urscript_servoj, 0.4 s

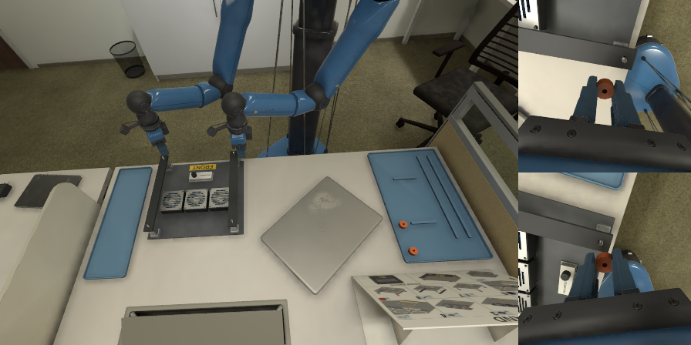R joints 27 21 96 0 -114 -164, 500 -432 869, 4 -2 -100, -69 -72 -2, 23. L joints -46 25 89 0 -113 157, 422 -139 866, 1 0 -100, -94 -35 0, 23. Torso joints 647. Base. Camera 953 156 1598, -52 -23 -83, -32 94 -6
servoj([0.4766, 0.3579, 1.6710, 0.0040, -1.9850, -2.8548]) # right
rq_move(193) # right
servoj([-0.8021, 0.4311, 1.5469, -0.0007, -1.9717, 2.7350]) # left
rq_move(193) # left
set_torso([0.647])
set_base([0.000, 0.000, 0.0000])

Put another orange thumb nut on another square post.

servoj([0.4753, 0.3603, 1.6502, 0.0014, -1.9775, -2.8551]) # right
rq_move(255) # right
servoj([-0.8634, 0.4603, 1.5082, -0.0034, -1.9671, 2.8370]) # left
rq_move(255) # left
set_base([0.000, 0.000, -0.0004])
